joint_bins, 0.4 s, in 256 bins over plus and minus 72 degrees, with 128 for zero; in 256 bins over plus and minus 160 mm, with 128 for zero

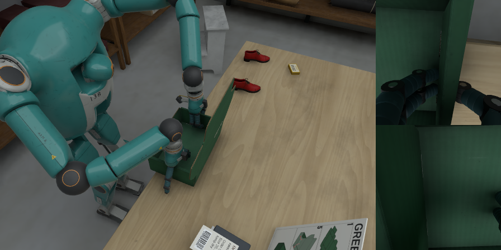R joints 60 36 -46 90 58 -98 -33, 491 -137 811, 3 1 -100, 6 100 1, 126, tips 0 -82 141, 12 81 142, -12 81 142. L joints 110 39 -118 93 97 -46 -22, 502 95 830, 13 -1 -99, 8 100 0, 5, tips 0 16 143, 12 -6 146, -12 -6 146. Torso joints 471. Base. Camera 721 -620 1674, -23 62 -75, 94 34 -1

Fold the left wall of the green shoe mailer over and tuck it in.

130 127 128 124 128 129 126 255 128 128 128 128 128 128 128 127 128 126 126 131 119 132 125 121 0 128 121 124 128 134 125 128 134 125 128 128 128 128
